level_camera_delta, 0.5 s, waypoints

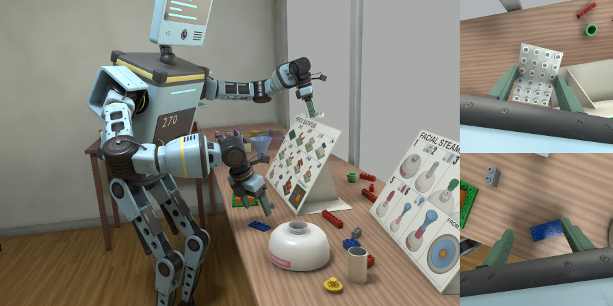R 55 421 993, 29 93 24, 63 0 -78, 79. L 348 217 1527, 25 97 0, -24 6 -97, 62. Base. Camera 478, -2 24 97, 100 7 0

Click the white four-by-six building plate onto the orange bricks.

R503517484499491500500 L423437441500536499490 B500500500
